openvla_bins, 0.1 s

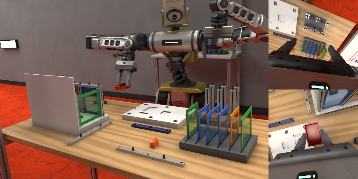R -58 -29 1415, -18 98 -11, -82 -9 57, 49. L 358 -143 1145, 7 97 24, 87 6 -49, 110. Base. Camera 477, -7 -97 -24

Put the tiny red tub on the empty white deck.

148 138 128 128 128 128 90 128 128 128 128 128 128 255 128 128 128
